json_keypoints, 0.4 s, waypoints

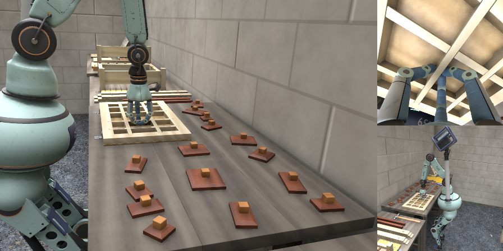R 292 50 21, 2 5 -100, 1 -100 -5, 11, tips 0 -19 145, 6 9 143, -7 9 143. Base. Camera 129 -1072 388, 29 90 -32, 96 -29 4
{"arm": {"points": [289.5, 44.1, 141.2, 291.7, 65.5, 22.1, 292.0, 34.5, 20.6], "thumb": [0.0, -18.9, 145.4], "index": [6.3, 8.7, 142.7], "middle": [-7.1, 8.5, 142.8]}, "base": [0.0, 0.0, 0.000]}

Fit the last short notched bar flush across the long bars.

{"arm": {"points": [289.5, 44.3, 146.6, 291.6, 75.0, 27.9, 292.2, 25.3, 25.6], "thumb": [0.0, -26.4, 145.8], "index": [19.6, 13.6, 145.2], "middle": [-19.3, 12.9, 145.3]}, "base": [-0.2, -0.1, 0.000]}
